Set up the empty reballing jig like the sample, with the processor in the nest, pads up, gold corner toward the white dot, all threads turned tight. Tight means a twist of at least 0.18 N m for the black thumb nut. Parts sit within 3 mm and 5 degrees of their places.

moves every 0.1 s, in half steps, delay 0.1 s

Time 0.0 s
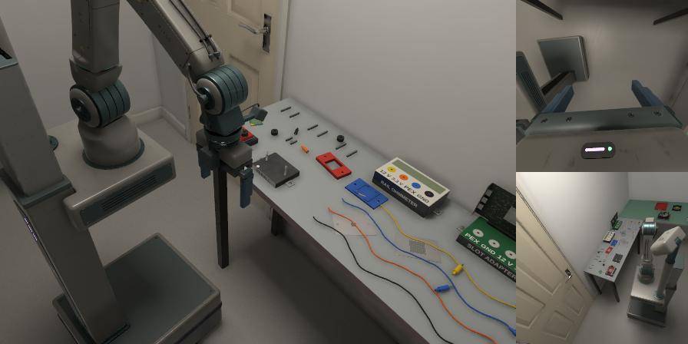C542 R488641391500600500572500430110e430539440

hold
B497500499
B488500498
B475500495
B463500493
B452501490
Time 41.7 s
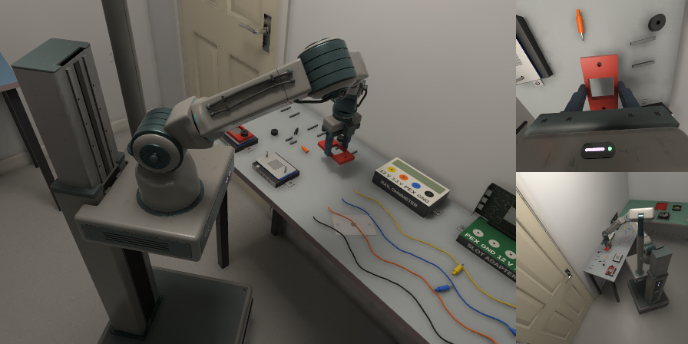C542 R567686485500600499586500550057e535583416

R400482482501492502500
R392498481501490502500
R392498481501490502500e467460491
R392498481500490500500e467462495
R394502480498492501500
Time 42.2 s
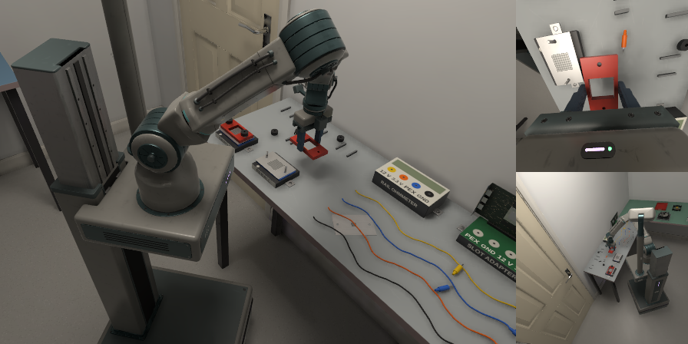C542 R543680481501600500582500557057e526570412

R405514484499492503500
R424526486501494502500
R456532491501496502500
R480528496
R496518500
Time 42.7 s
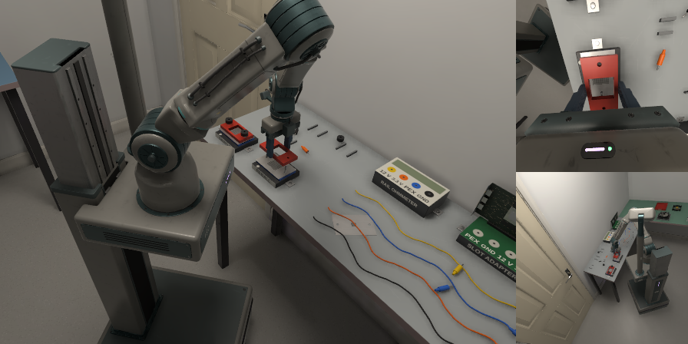C542 R522685477500600500579500561057e521564415

hold
hold
hold
hold
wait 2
R500506500
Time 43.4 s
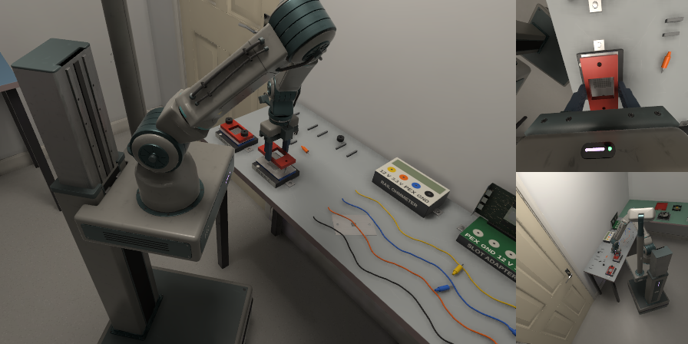C542 R522687477500600500579500562057e522565416

R502512499
R502514499
R500516500501500497500
R498522501
R500530500
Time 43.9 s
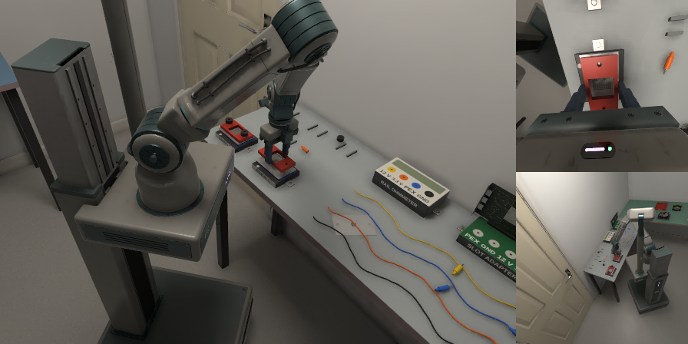C542 R522691477501600500579499562057e523567417

R500526500
R499518498
R499508498
hold
hold
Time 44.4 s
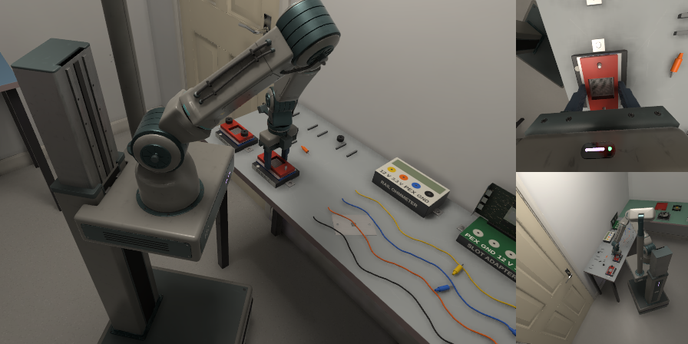C542 R522695477501600500579499562057e526569421

R500500500500500500510
hold
hold
R500500500
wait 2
R500478500
R500454504e484480474
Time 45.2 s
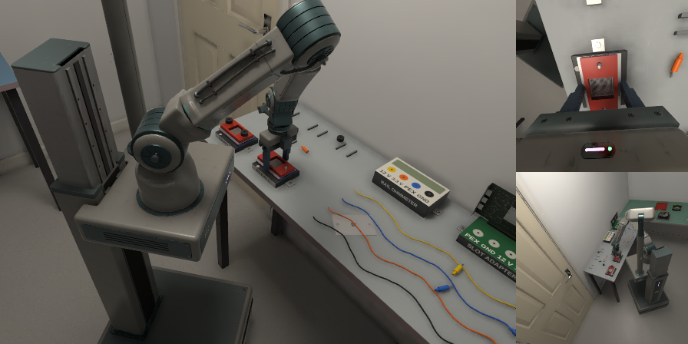C542 R522695477501600500579499562067e526569421

R501432522500492500500
R501428546500484500500
R500450579500472500500
R500480603500464500500
R502500616501458502500
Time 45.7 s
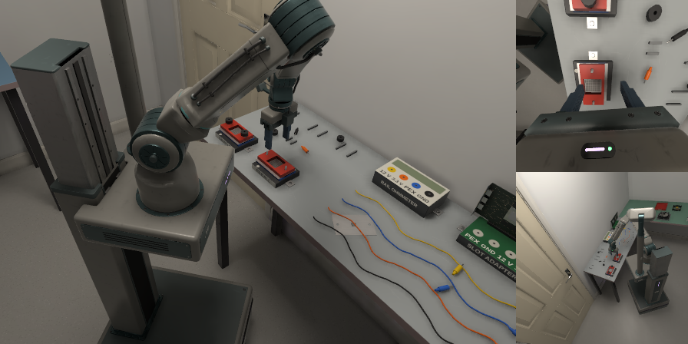C542 R522681488501600500569499572067e522565419

R500502616500458500500
R499502615500460500500e527558580
R501502614500460500500e521560580
R501512605500464500500e516560578
R501520590502468499500
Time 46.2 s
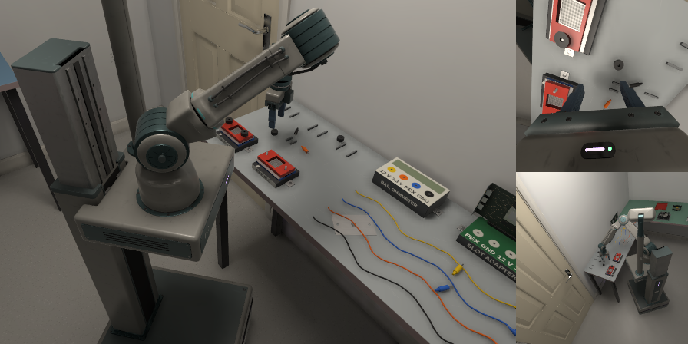C542 R522682517500600499539501592067e530579439

R501528555502480499500
R501530522
R499520503
hold
hold
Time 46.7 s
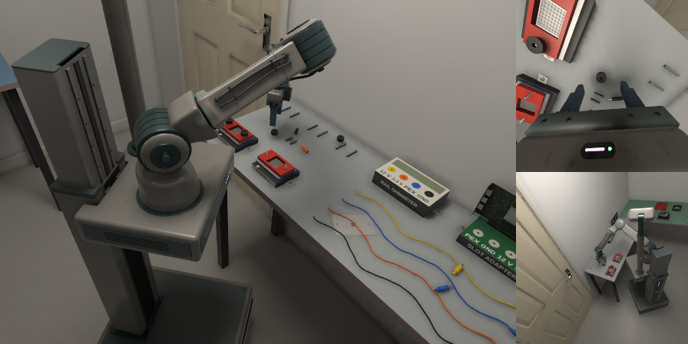C542 R522687527500600500528500596067e532588450

hold
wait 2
R501522497500498500470
R502546495
R500564496
R499562498
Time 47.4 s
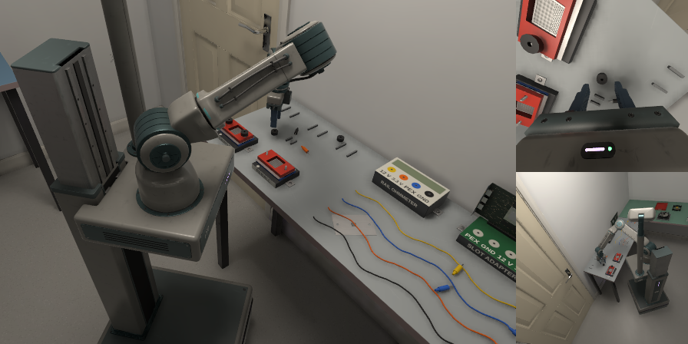C542 R523692527500600500528500596037e532590450

R498546501e508532514
R500528500
R500512500
hold
hold
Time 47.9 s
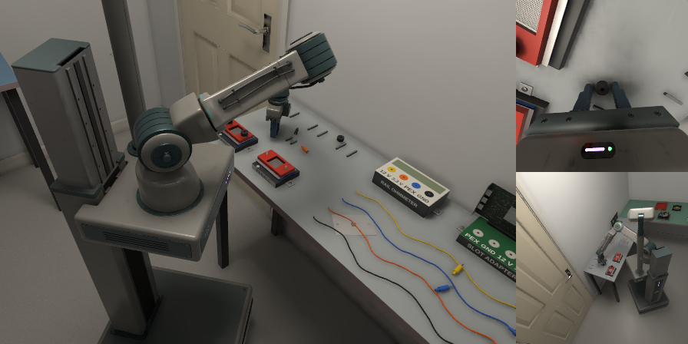C542 R523702527500600500528500596037e534596453

hold
hold
R500500500500500500481
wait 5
R500478500500500500490
R500450500
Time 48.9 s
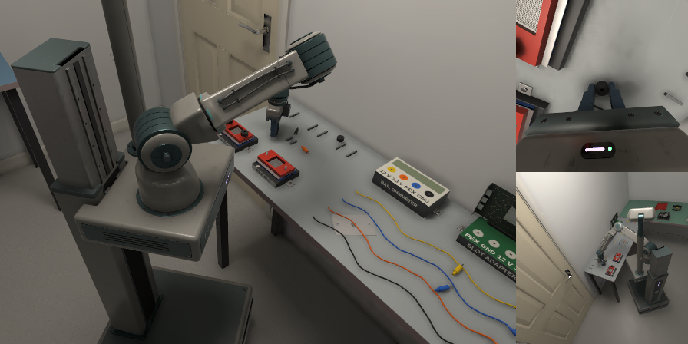C542 R523702527500600500527500596025e534597453

R500416500500498500500
R501400493500492500500
R497402473500464500500e494452448
R490422449500432500500e504464430
R488454429500406500500e513482422
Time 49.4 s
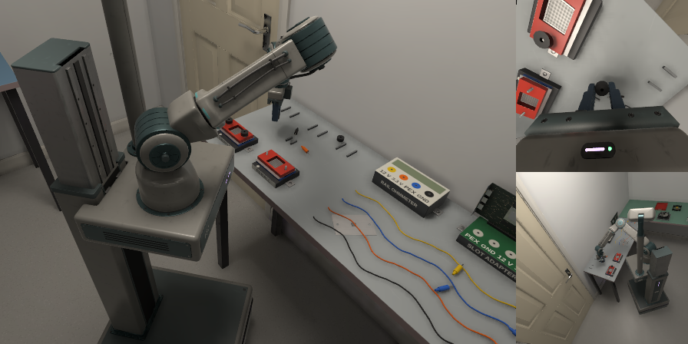C542 R522683525500600500518500598024e531585446

R486482421500394500500e519496421
R484498417500390500500e521508420
R484500417500390500500e519512421
R484500417500388500500e517514420
R485500419500388500500e514516419
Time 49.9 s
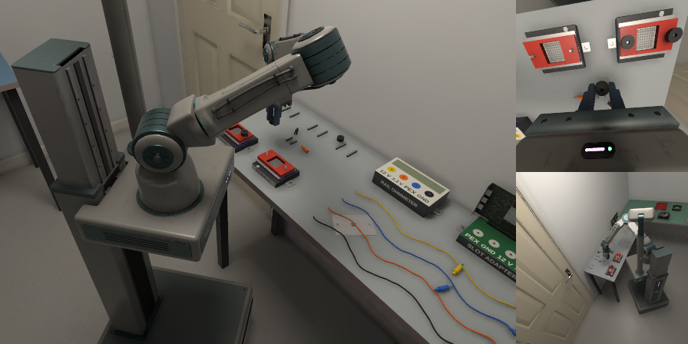C542 R518677505500600500434500575024e535584426

R483502420500390500500e510520421
R486504425500398500500e507522424
R490514449500430500500e507522453
R496524476500466500500
R498520495
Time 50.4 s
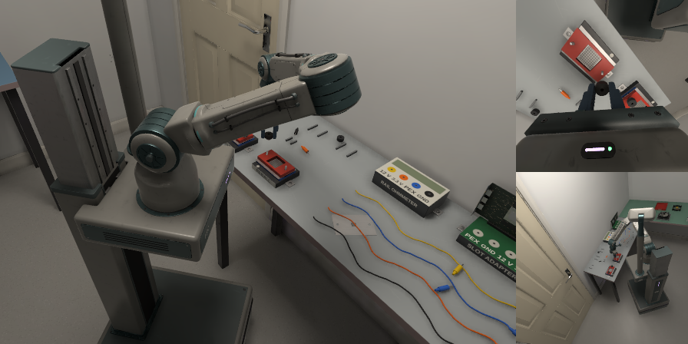C542 R515678487500600501400500498024e538589407

hold
hold
R500500500500500500500
hold
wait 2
R501516497
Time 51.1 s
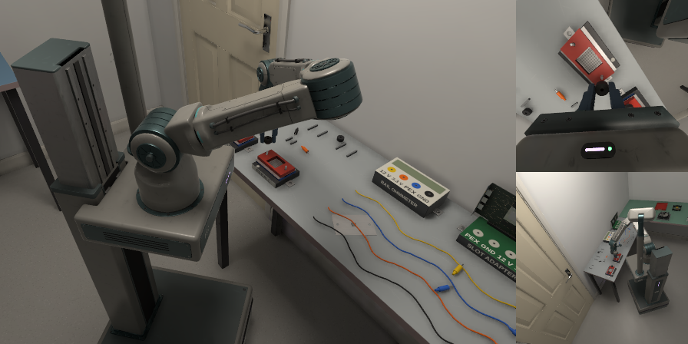C542 R515681486500600500400500494024e538590407

R501532497
R499538498
R499532498
R499524498499500498500
R500520500
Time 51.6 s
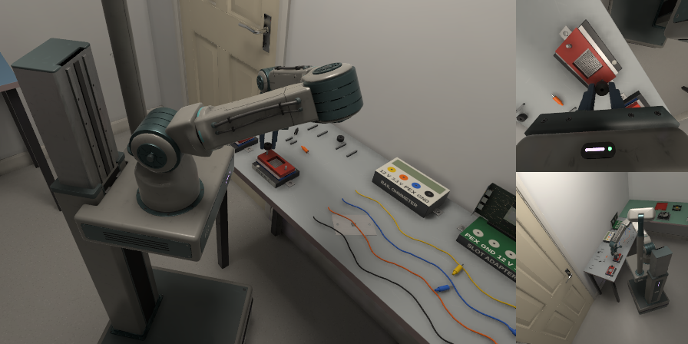C542 R515687485500600500400500494024e540593409

R498516501
R500514500
R499508498
hold
hold
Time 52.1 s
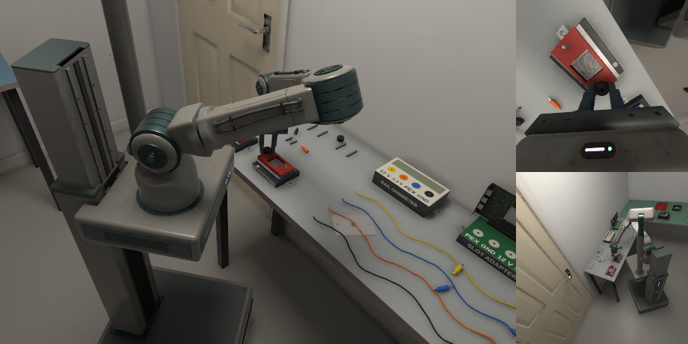C542 R515691485501600500400501494024e541595410

R500504500500548500500e501502502
R500504500501598502500
R502504499501626502500
R501504497498628501500e492478510
R499504498499628503500
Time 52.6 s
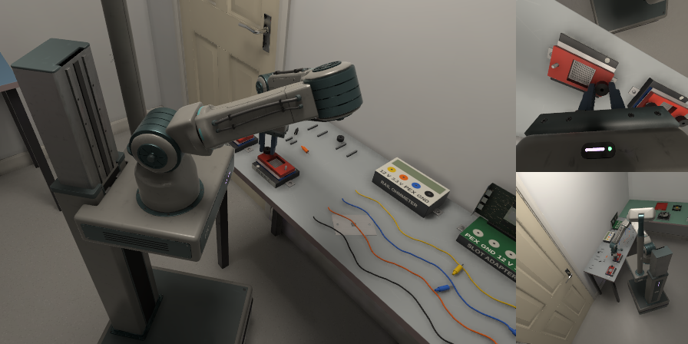C542 R515691485501600500411501545024e540592411

R499504498499628503500e492480510
R499504498499628503500
R499504498499628503500e488478512
R499504498498628501500
R499504498498628501500e487476515
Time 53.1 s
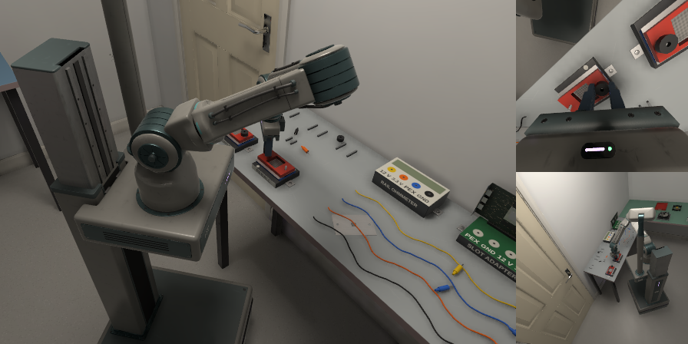C542 R515691485500600500501500600024e537586414

R499504498498628501500
R499504498499628503500
R499504498499628503500e482472519
R499504498499628503500
R499502498499628503500e480472520
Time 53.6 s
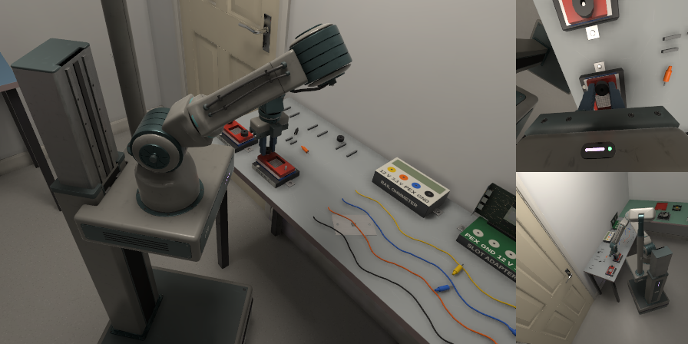C542 R515691485500600500590500544024e532578418

R499502498499628503500
R499502498499628503500e476470524
R499502498499628503500
R499502498499628503500e473472528
R499502498499628503500
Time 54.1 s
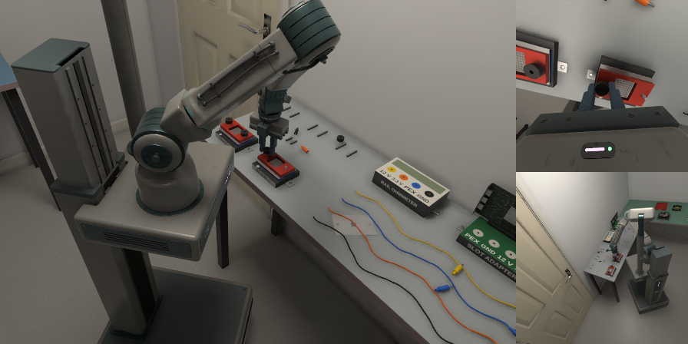C542 R515691485500600500579500439024e526570425

R499502498499628503500
R500502500499626503500e466472533
R500502500500626500500e466476533
R499502498500628500500
R501502497498628501500
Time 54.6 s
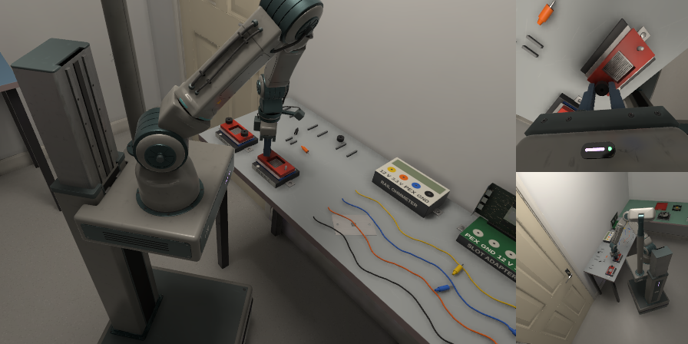C542 R515691486500600500481500402024e517562433

R501502497498626501500
R501502497498626501500e448476550
R501502497498618501500e436474562
R501502497498578501500
hold
